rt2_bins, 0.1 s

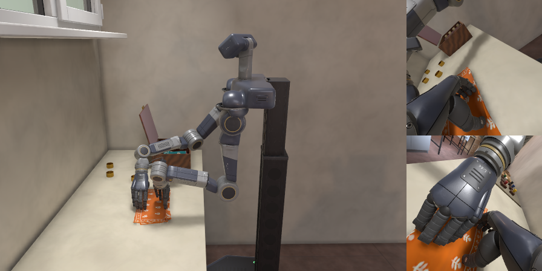R 479 161 816, 0 1 -100, -17 99 1, 70, tips 15 4 124, 21 89 126, 4 89 125, -13 90 121, -27 88 109. L 382 148 817, 0 -1 -100, -17 99 -1, 60, tips 15 -9 124, 21 -84 125, 4 -84 125, -12 -85 122, -27 -86 109. Base. Camera 67 1428 1542, 10 -95 -29, -99 -11 0

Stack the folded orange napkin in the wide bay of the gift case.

0 128 128 127 128 128 128 70 128 128 128 128 128 128 128 128 128 128 128 128 128 128 128 128 128 127 128 128 128 96 128 128 128 128 128 128 128 128 128 128 128 128 128 128 128 128 128 128
